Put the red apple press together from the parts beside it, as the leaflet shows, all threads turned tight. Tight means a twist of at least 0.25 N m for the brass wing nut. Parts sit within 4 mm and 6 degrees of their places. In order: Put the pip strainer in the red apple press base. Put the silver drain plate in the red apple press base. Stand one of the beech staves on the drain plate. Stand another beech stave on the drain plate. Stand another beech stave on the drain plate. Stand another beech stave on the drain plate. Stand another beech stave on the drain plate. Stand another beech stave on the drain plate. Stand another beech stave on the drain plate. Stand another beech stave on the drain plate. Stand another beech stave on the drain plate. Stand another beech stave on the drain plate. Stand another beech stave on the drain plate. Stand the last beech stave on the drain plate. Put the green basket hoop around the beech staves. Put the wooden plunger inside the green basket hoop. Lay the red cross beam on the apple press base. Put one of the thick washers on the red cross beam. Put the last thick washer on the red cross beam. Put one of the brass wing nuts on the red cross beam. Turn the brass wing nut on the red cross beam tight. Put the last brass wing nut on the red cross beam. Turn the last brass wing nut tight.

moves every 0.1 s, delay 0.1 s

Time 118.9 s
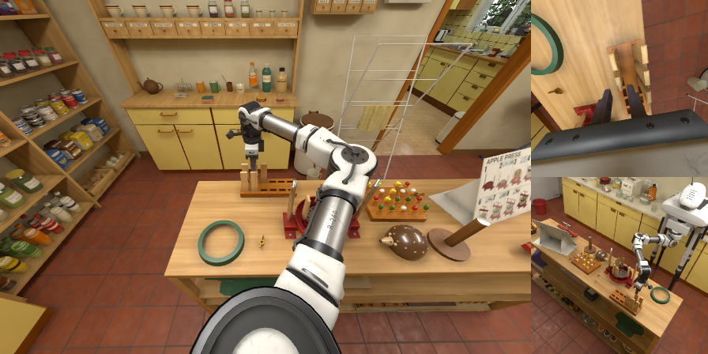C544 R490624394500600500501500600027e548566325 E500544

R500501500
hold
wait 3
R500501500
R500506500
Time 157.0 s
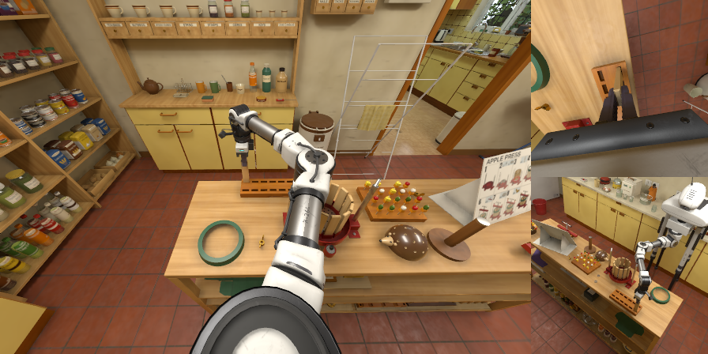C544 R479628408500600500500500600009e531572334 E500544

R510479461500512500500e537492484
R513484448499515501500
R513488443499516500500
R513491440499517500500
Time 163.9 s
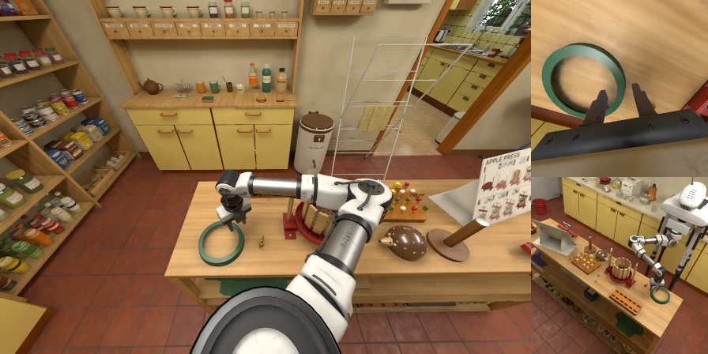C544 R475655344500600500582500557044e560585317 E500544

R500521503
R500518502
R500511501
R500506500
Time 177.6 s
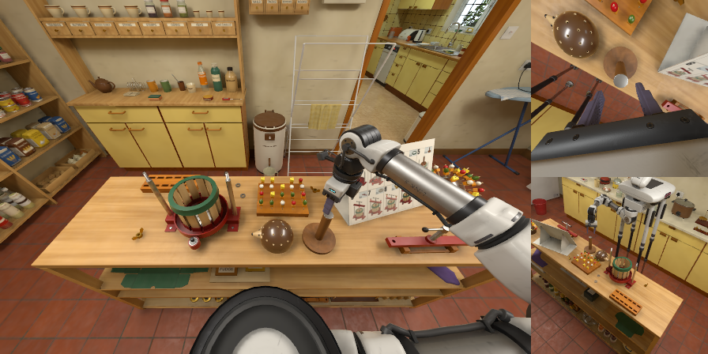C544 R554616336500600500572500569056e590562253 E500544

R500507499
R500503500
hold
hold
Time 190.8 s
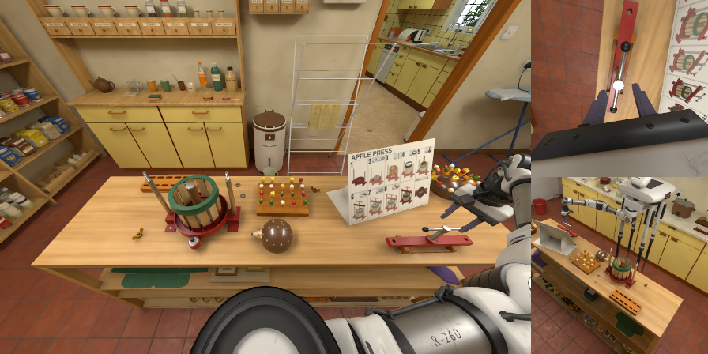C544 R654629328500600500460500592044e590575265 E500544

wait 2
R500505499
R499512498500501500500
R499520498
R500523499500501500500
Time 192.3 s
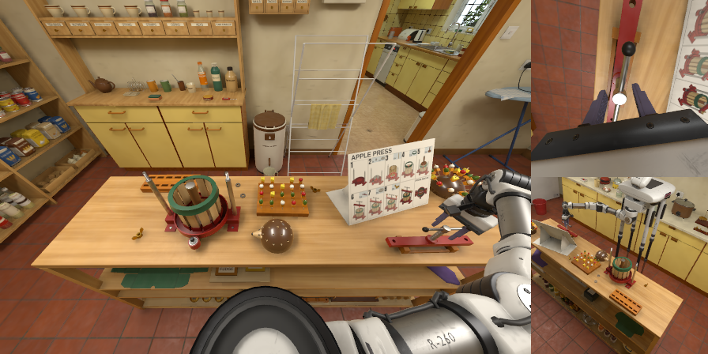C544 R654640327500600500461500592044e590581263 E500544

R500500500500500500460
R500500500500500500473
hold
hold
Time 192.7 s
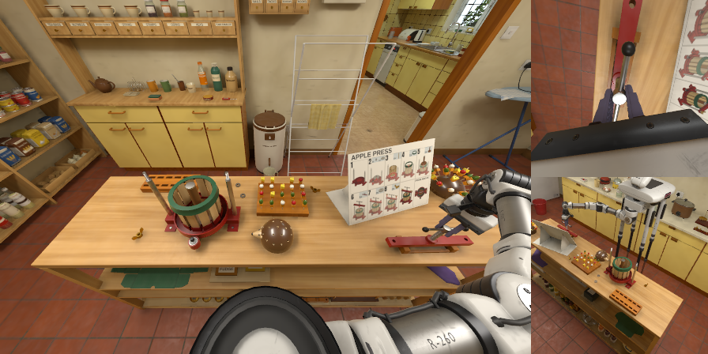C544 R654640327500600500461500592022e590581263 E500544

hold
R500492500
R500483500
R500473500
R495466500
R475469502
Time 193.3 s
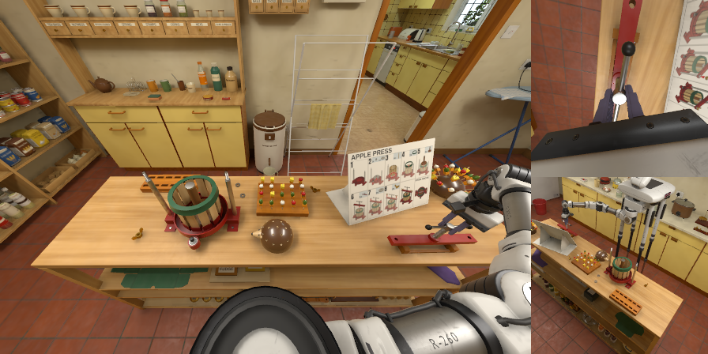C544 R654633327500600500461500592022e590576263 E500544

R453475503
R442479503
R441479503
R440480504
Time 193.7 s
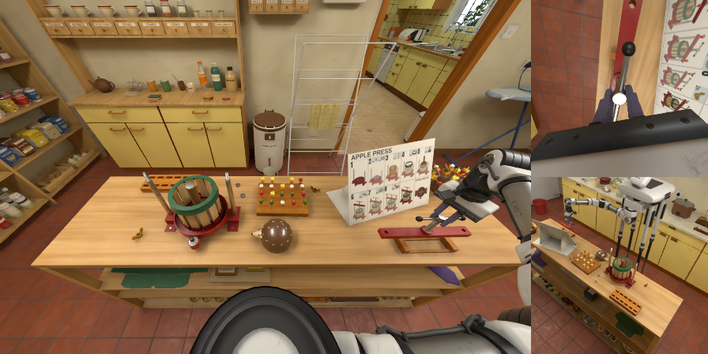C544 R634623329500600500461500592022e591571248 E500544

R439481504e499494483
R438481504
R438481504
R438481504
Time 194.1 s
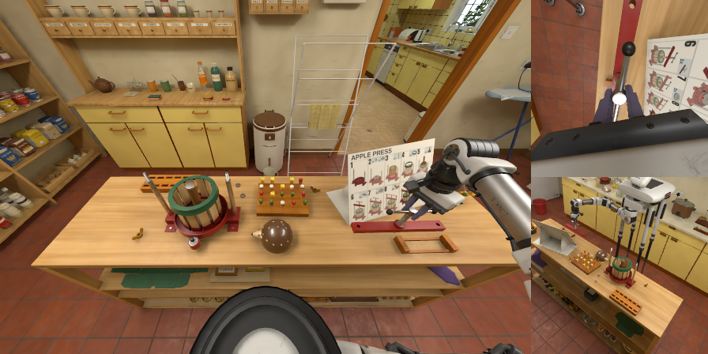C544 R608616331501600500461500592022e590569242 E500544

R439481504
R439481505
R438481505500501501500
R438481505
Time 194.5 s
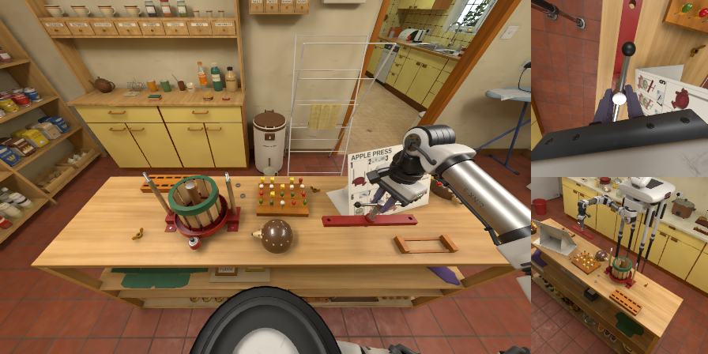C544 R582609333500600500462500592022e590563245 E500544

R439481505
R439481505
R439481505
R439481505
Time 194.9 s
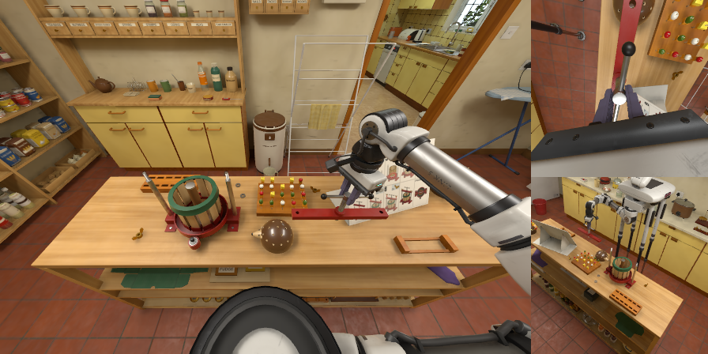C544 R555602335500600500463500593022e588557254 E500544

R438481505500500500500
R438480505
R439480505
R439481505
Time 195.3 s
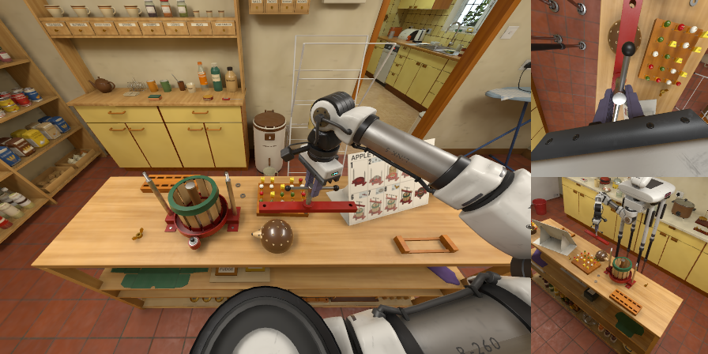C544 R529595337501600500463501593022e583548269 E500544

R439481505e479486545
R439480505e476492549
R439481505e471491549
R439481505e467495551
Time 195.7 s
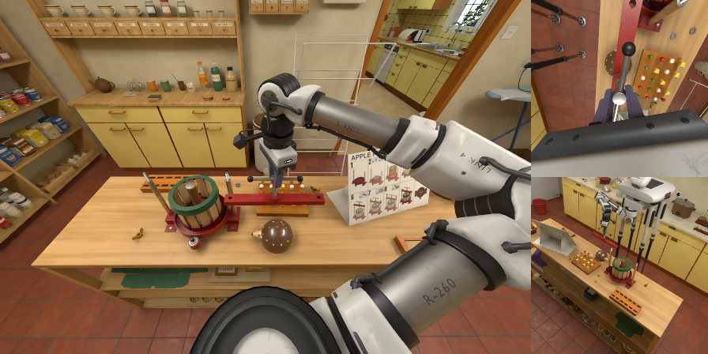C544 R502587339500600500463500593022e572542290 E500544

R439481505e462492547
R440481505e457490543
R440481505e454495542
R439481505e450492537
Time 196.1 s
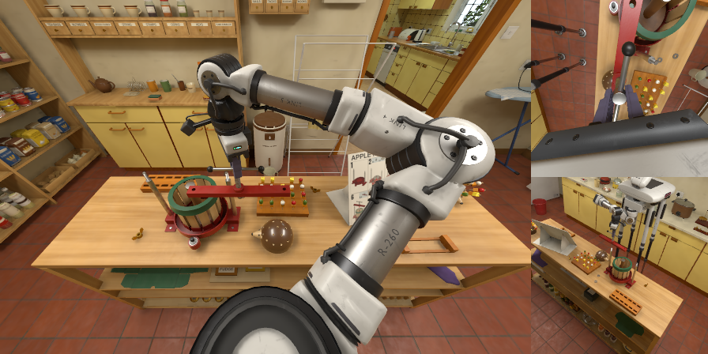C544 R475580342500600500463500593022e554540310 E500544

R439481505500500500500e447494534
R440481504e445498531
R441483504e445496524
R443484504
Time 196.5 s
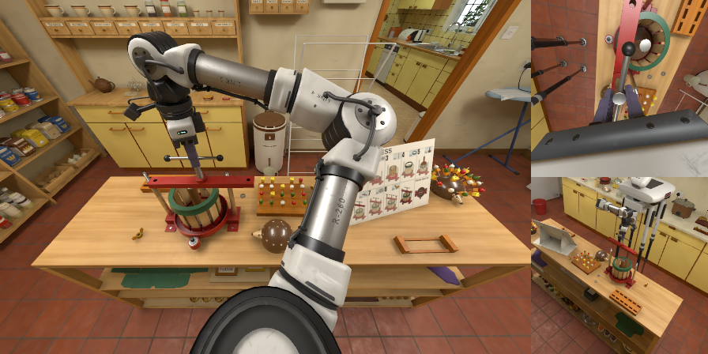C544 R449573344501600499463501593022e530537323 E500544

R445486504
R451492503
R459499503
R474506503501501501500
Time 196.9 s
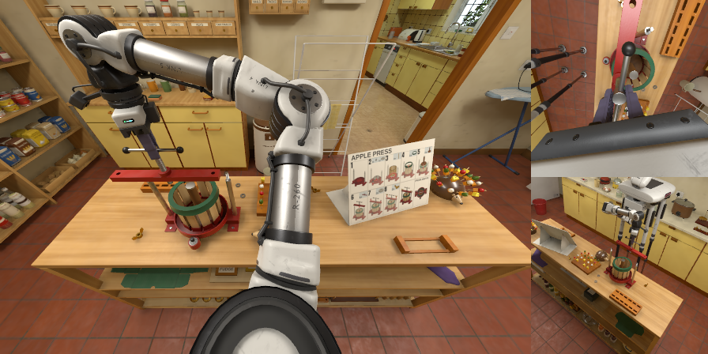C544 R426570346501600499463501593022e509535327 E500544

R489511502
R499509501500500500500
R501504500
R501500499
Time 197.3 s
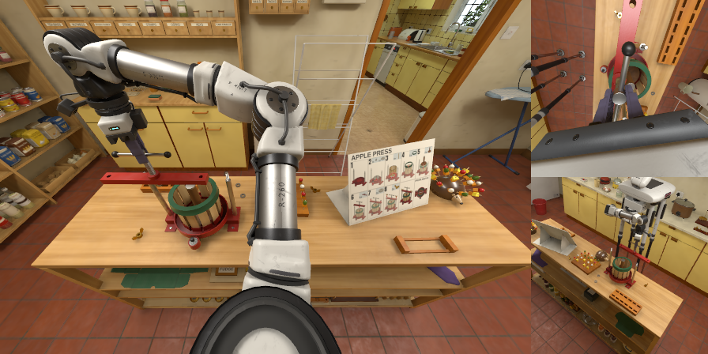C544 R421574346500600500464500593021e507537328 E500544

hold
R501497500
hold
hold
hold
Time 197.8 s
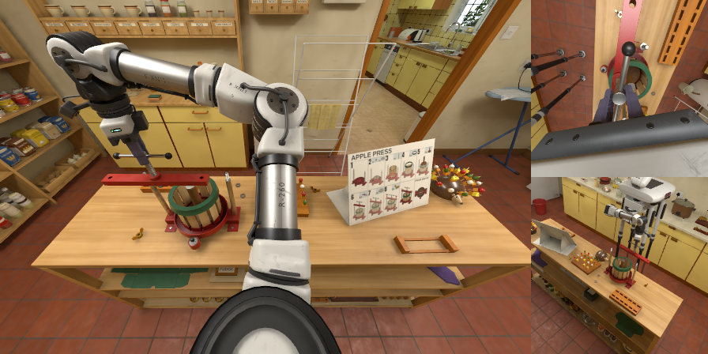C544 R421575346500600500463500593021e507537328 E500544

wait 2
R501497500
R505498504
R511498508
R517498513
R520498516
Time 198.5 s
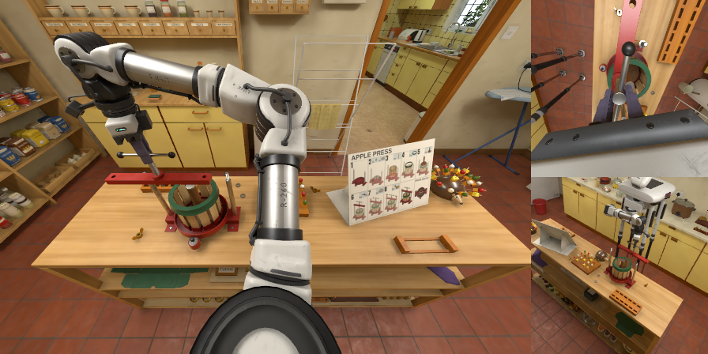C544 R424575349500600500463500593021e510538328 E500544

R521499518
R520499518
R518500516
R515502512
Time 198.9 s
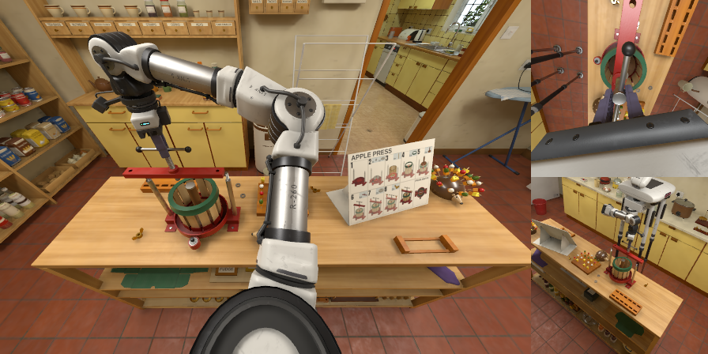C544 R433576357500600500463500593021e517540328 E500544

R509504506500499500500
R503505502
R500503500
R500501500
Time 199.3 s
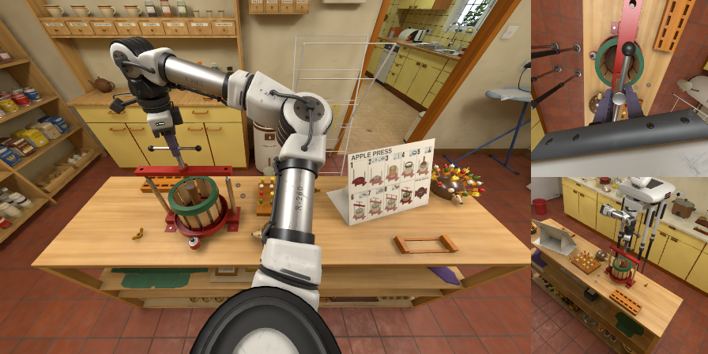C544 R436579359500600500463500593021e519541329 E500544

hold
hold
R500497499
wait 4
R500496499
hold
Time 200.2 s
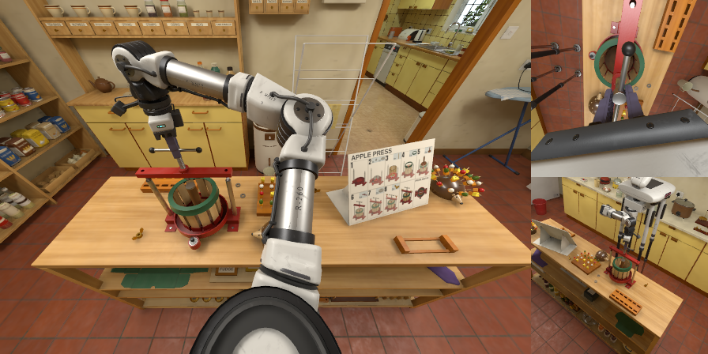C544 R436580359500600500463500593021e519542329 E500544

hold
hold
R500504499
R500510499
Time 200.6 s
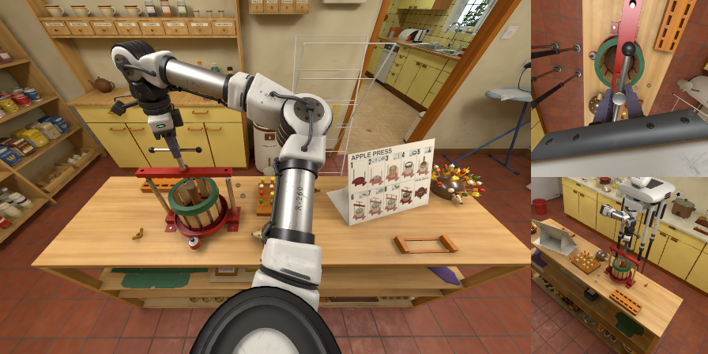C544 R436581359500600500463500593021e519542329 E500544

R500512499
R500510499
R501505499
R501501500
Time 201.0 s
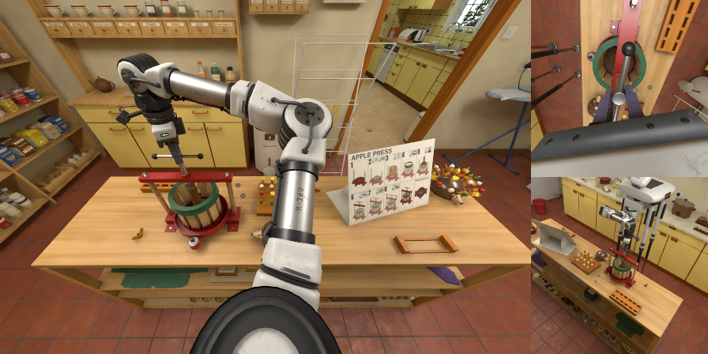C544 R436586359500600500463500593022e520544330 E500544

hold
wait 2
R500500499500500500519
hold
hold
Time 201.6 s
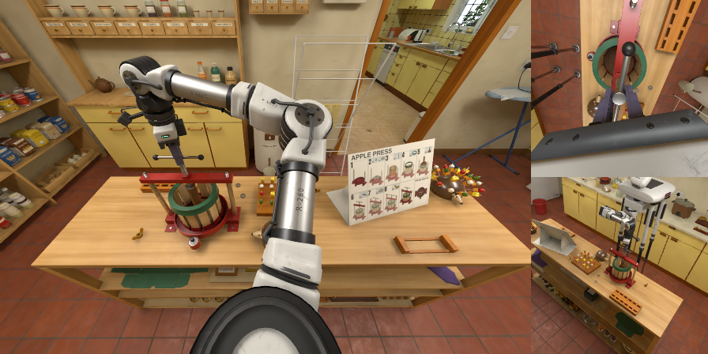C544 R436586359500600500463500593023e520545330 E500544

R500500500
hold
hold
R500496500
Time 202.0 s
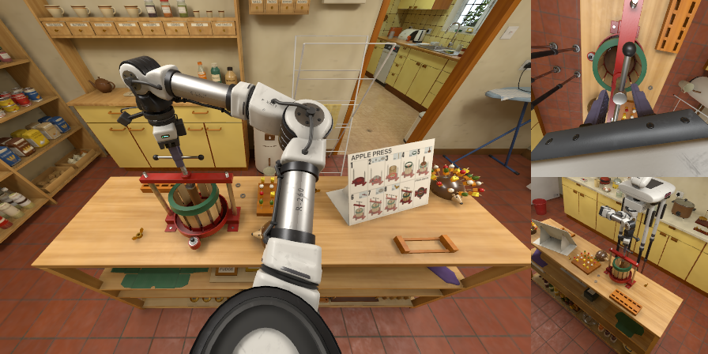C544 R436586359500600500463500593040e520545330 E500544

R500488500
R500481500
R500476500
R509478507500502500500
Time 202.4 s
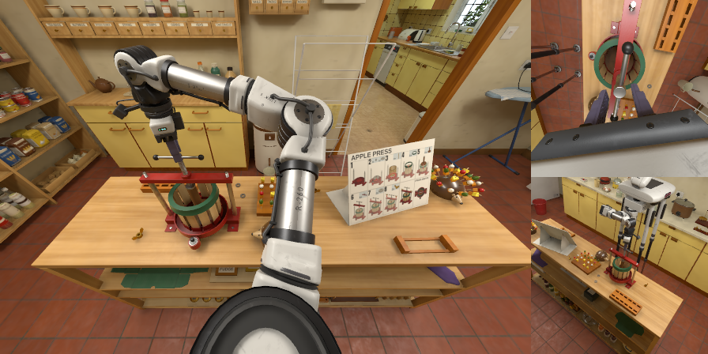C544 R436579359500600500463500593040e518541329 E500544

R526485521500506500500
R539494532500509500506
R544500536500510500500
R545507537500510500500
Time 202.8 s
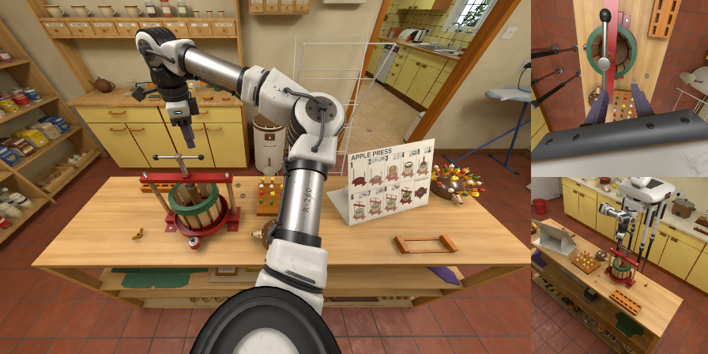C544 R451575371500600500474500596040e526541327 E500544

R545513537500511500500
R542522535500510500500
R537533531500508500500
R529544524501507500500
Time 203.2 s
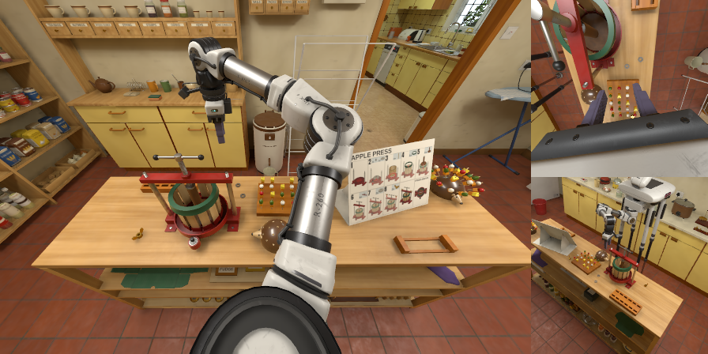C544 R469585386500600499488501599046e534547326 E500544

R520552516501505499500
R512557509500503499500
R505559504500501500500
R501560502
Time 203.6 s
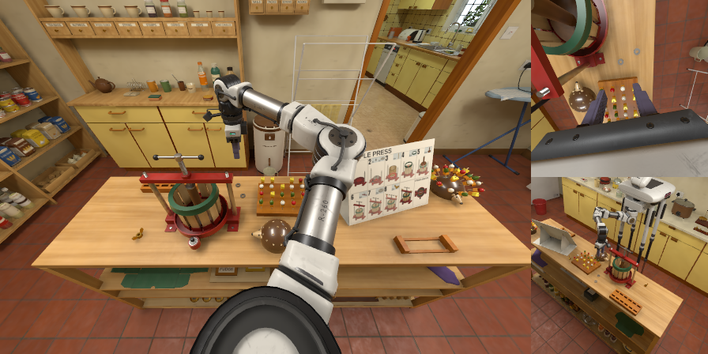C544 R475609391500600499493501600046e539559328 E500544

R500560500
R500560500
R500560500
R500558500
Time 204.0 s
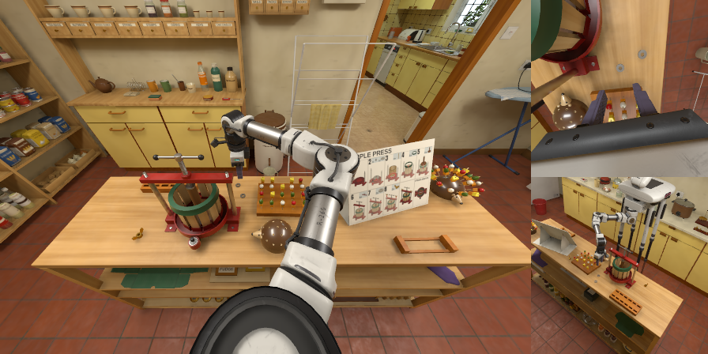C544 R475636391500600500493500600046e541571329 E500544

R500555500
R500544500
R499528499
R499514500
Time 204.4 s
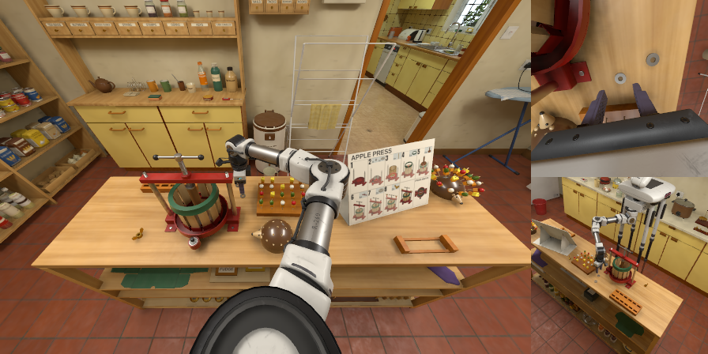C544 R475655391501600500493500600046e540581330 E500544

R500507500
R500503500
hold
hold
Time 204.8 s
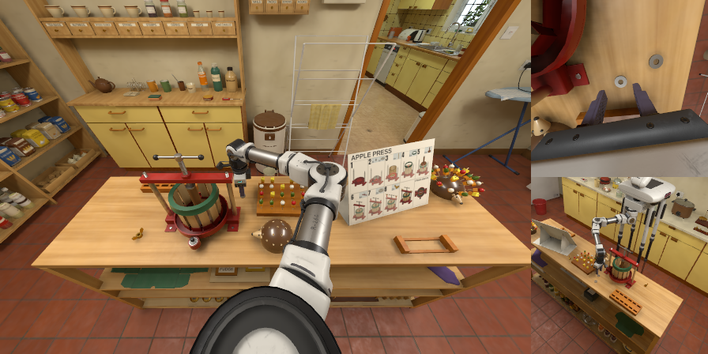C544 R475657391501600500493500600046e540582330 E500544

R500509501
R499518502
R499522501
R499520501
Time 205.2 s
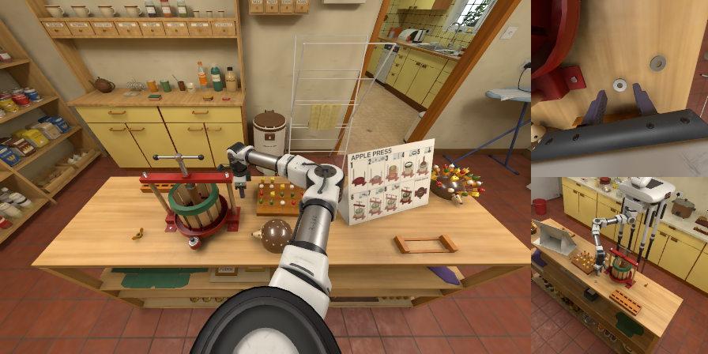C544 R475663391501600500493500600046e539585331 E500544

R499514501
R500507500
hold
hold
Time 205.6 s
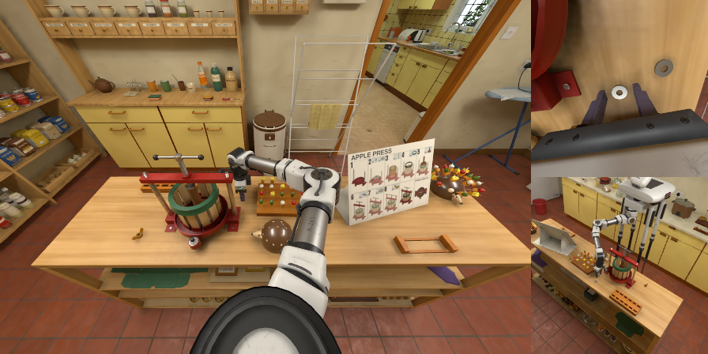C544 R475667391501600500493500600046e538587331 E500544

R500500500500501501460
R500500500500501501460
R500500500500500500460
hold
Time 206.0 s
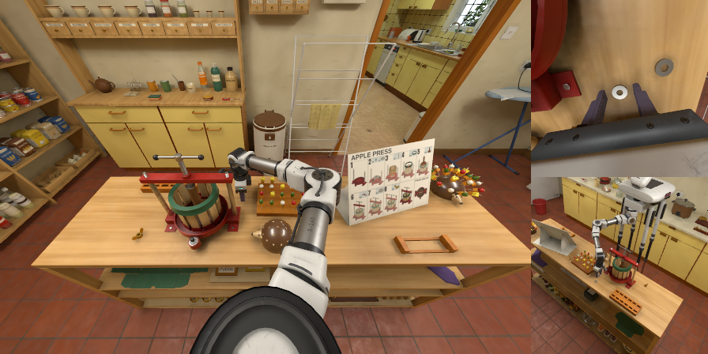C544 R475667391500600500493500600037e539587331 E500544

R500500500500500500463
hold
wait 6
R500501501
hold
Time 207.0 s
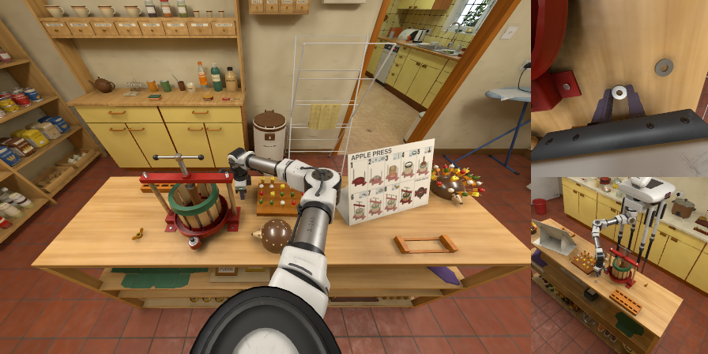C544 R475667391500600500493500600025e538587331 E500544

hold
hold
R500493500
R500483500
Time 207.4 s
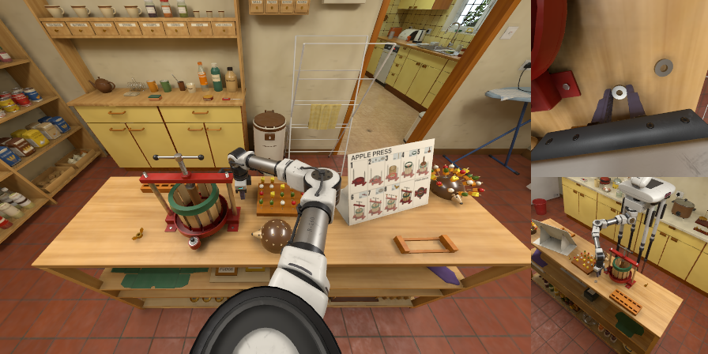C544 R475666392500600500493500600025e539587331 E500544

R500469500
R500460500
R500455499500499500500
R500454498
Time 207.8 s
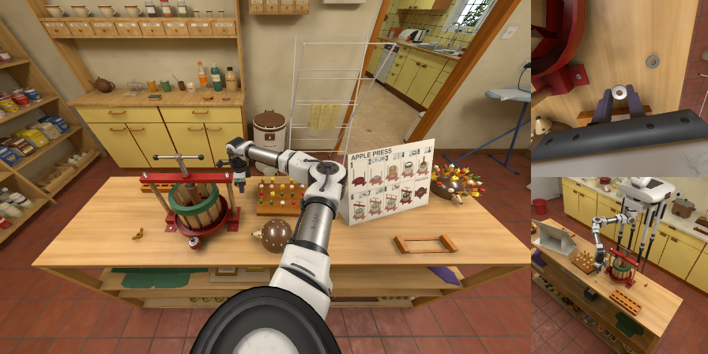C544 R475650392500600500493500600025e540578330 E500544

R500453495500498500500
R500452492499497500500
R499450488499495499500
R498450485500493499500
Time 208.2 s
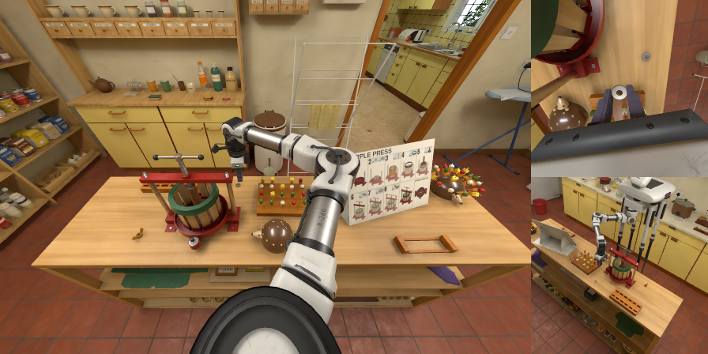C544 R475629388500600500488500599025e542567328 E500544

R498450480500492500500
R499450475500490500500
R498450470499488500500
R497452466499487500500
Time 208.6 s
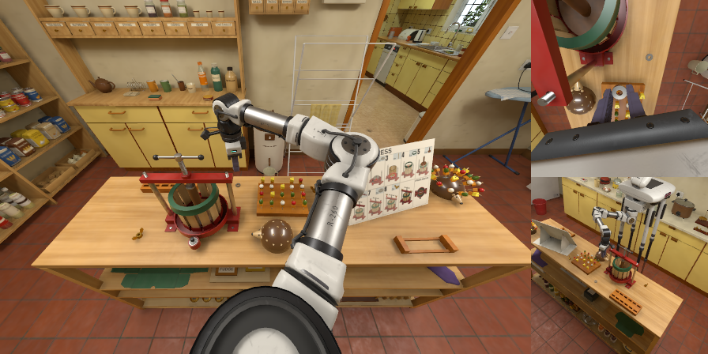C544 R474607377500600500474500596025e546556323 E500544

R497456465499486500500
R498462466500486500500
R498474472500488500500
R498488479499491500500
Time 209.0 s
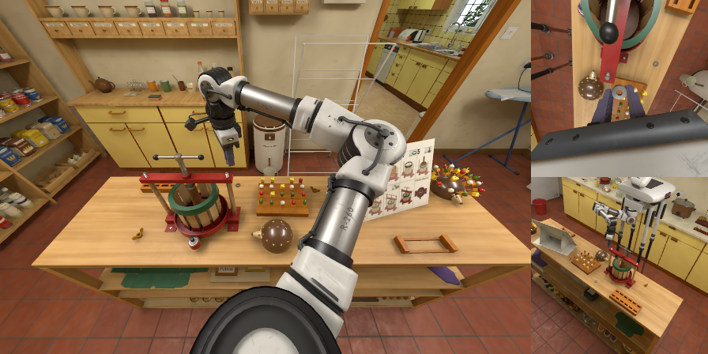C544 R472590363500600501455499589025e549548318 E500544

R498502489
R500511496
R500510500500500500500
R500505500
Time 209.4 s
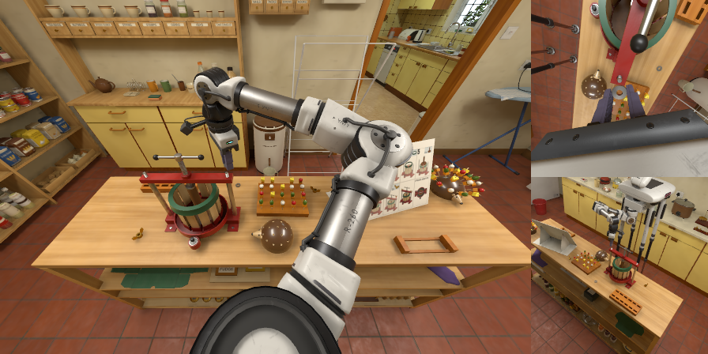C544 R472593360500600500451500587025e551549318 E500544

R500502500
hold
hold
hold
hold
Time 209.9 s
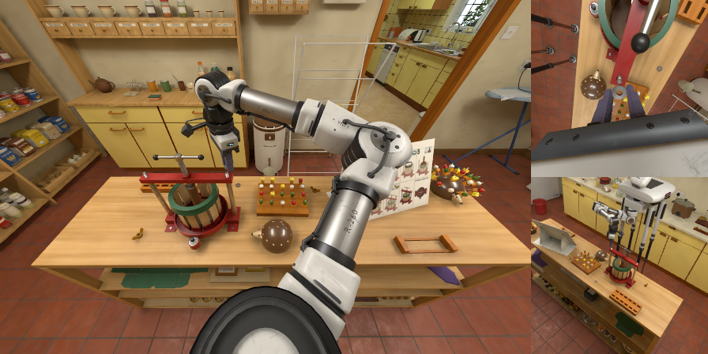C544 R472593360500600500451500587025e551550318 E500544

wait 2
R496504499
R493508498
R493510498
R495509499
R499507500
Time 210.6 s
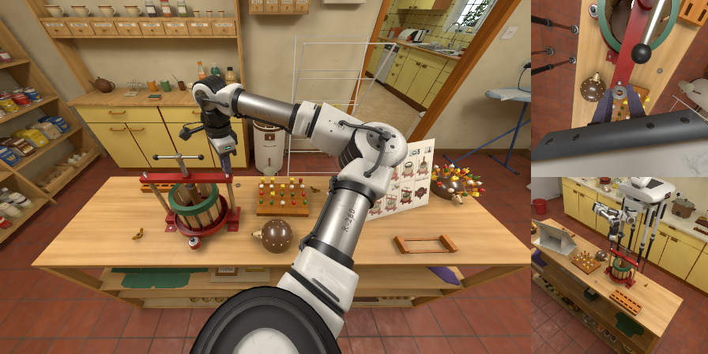C544 R470596360500600500451500587025e550551319 E500544

R501505500
R502505500
R501505500
R500505500
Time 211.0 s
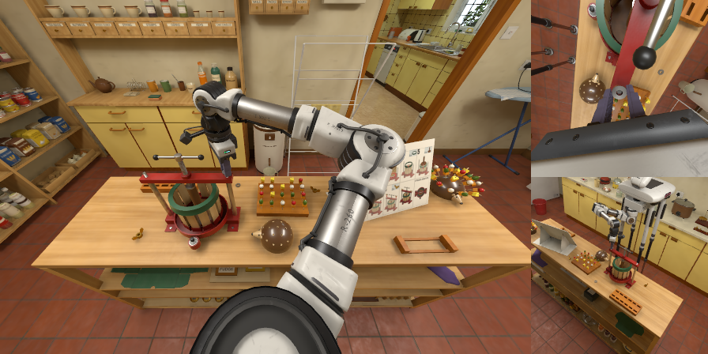C544 R470599360500600500451500587025e550552319 E500544

R500503500
R500502500
hold
hold
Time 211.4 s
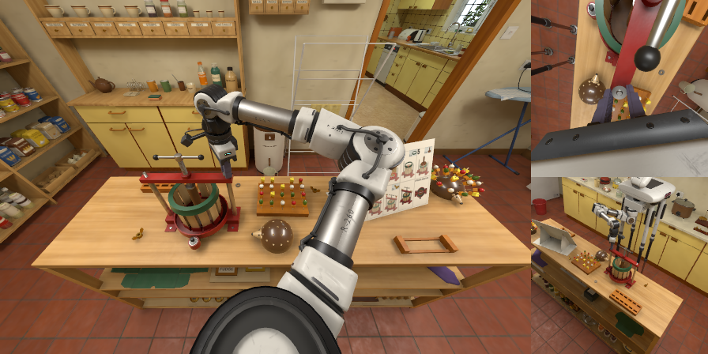C544 R470600360500600500451500587025e550553320 E500544

hold
R500503500
R500505500
R500505500
R500503500500500500511
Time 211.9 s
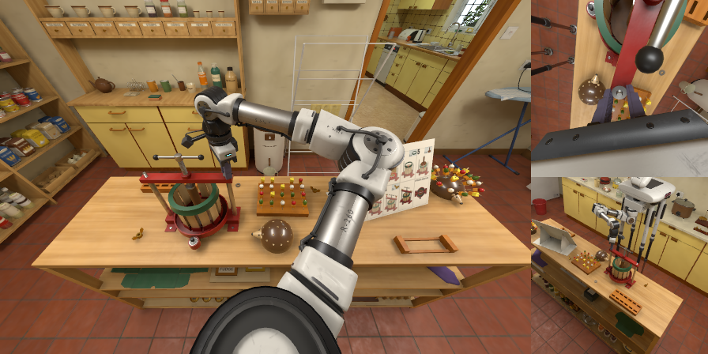C544 R470602360500600500451500587025e550553320 E500544

R500502500
hold
hold
hold
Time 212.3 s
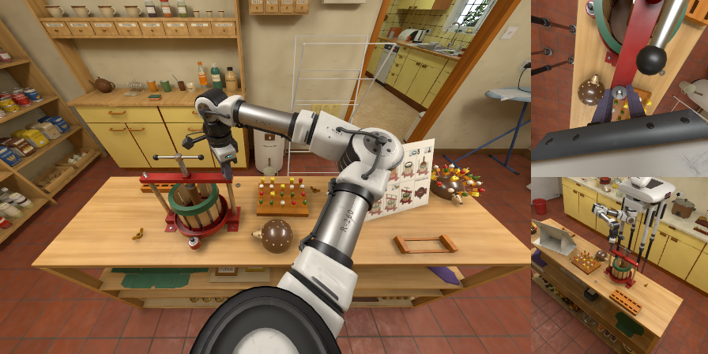C544 R470602360500600500451500587033e550554320 E500544

hold
R500498500
R500492500
R500484500
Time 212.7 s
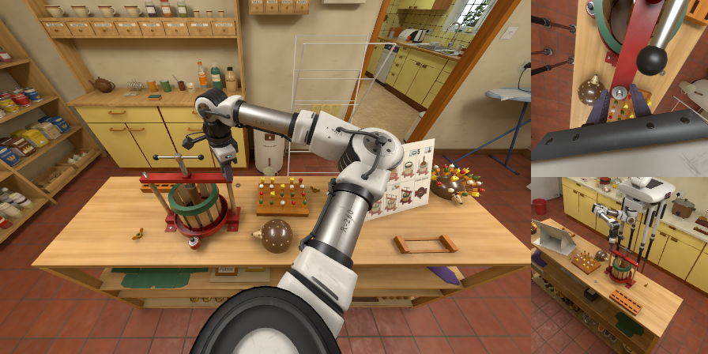C544 R470602360500600500451500587036e550553320 E500544

R500480500
R500481503500498500500
R499491518500490500500
R498503535500481500510
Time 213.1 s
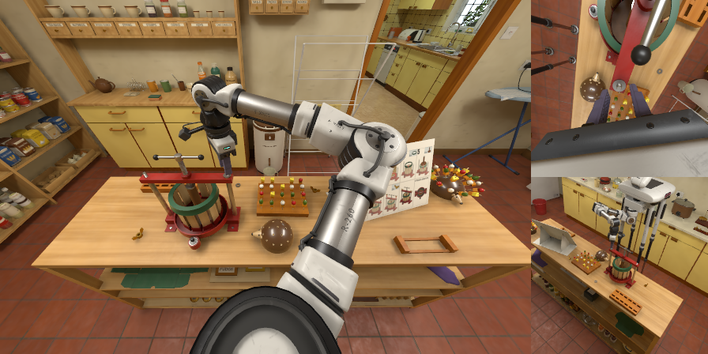C544 R470594361500600500449500586036e548551320 E500544

R497515547500475500500
R496522552500472500500
R497528553501471500500
R497532552501471500500
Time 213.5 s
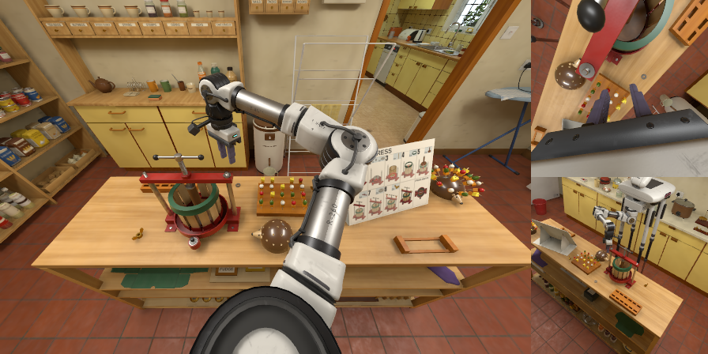C544 R469601381500600499420500561046e538559328 E500544

R497537549501473500500
R497543544501476500500
R498548537501480500500
R498552530501484500500
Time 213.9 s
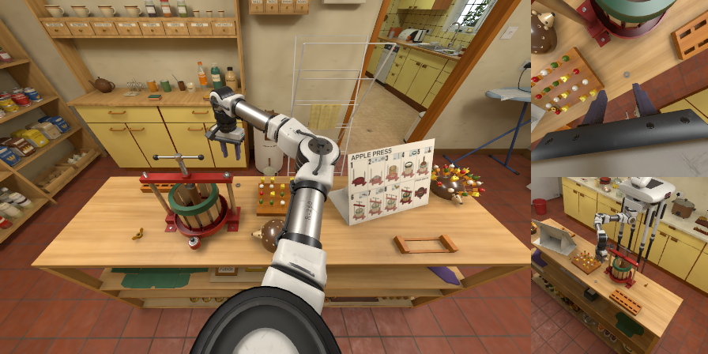C544 R468618401500600499404500526046e526570335 E500544

R499555521502489500500
R499557514502493500500
R499556507501496500500
R499551503
